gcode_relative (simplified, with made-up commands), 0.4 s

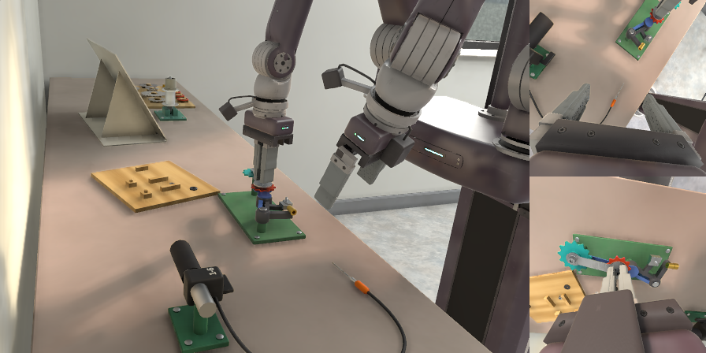R 369 -146 84, 1 1 -100, -32 95 0, 9. L 350 133 171, 8 -42 -90, -90 -43 13, 94. Base. Camera 718 709 419, -36 -87 -34, -93 35 7

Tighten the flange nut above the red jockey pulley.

T1 G91 G1 X0.3 Y0.0 Z-0.2 A0.0 B-0.1 C3.0 S24.2
